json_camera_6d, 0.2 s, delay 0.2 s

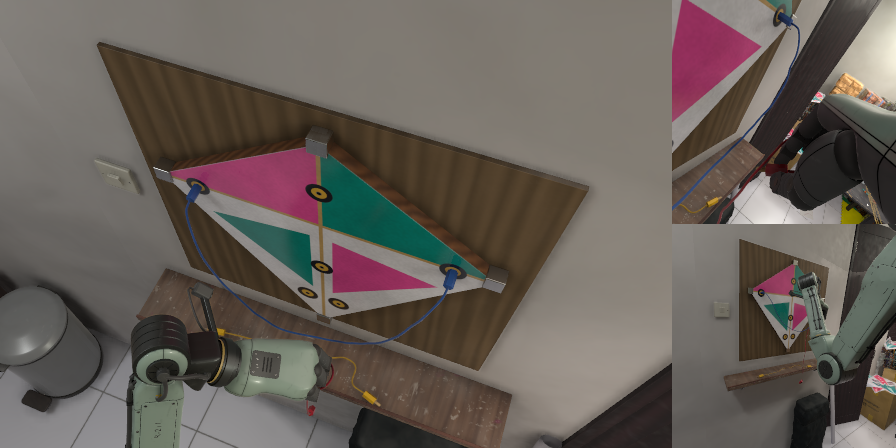R -41 231 972, 28 40 87, 96 -3 -29, 0, tips 19 45 147, 24 71 150, 9 54 76, -13 52 68. Camera 2106, 0 -52 -85
{"arm": {"position": [-0.041, 0.231, 0.972], "rotation": [0.089, -0.915, 0.393, 0.955, -0.034, -0.293], "gripper": 0.000, "thumb": [0.019, 0.045, 0.147], "index": [0.024, 0.071, 0.150], "middle": [0.009, 0.054, 0.076], "ring": [-0.013, 0.052, 0.068]}}

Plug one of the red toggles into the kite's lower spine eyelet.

{"arm": {"position": [-0.040, 0.231, 0.973], "rotation": [-0.102, -0.787, 0.608, 0.953, -0.252, -0.166], "gripper": 0.000, "thumb": [0.022, 0.065, 0.139], "index": [0.026, 0.049, 0.141], "middle": [0.009, 0.053, 0.076], "ring": [-0.013, 0.052, 0.068]}}
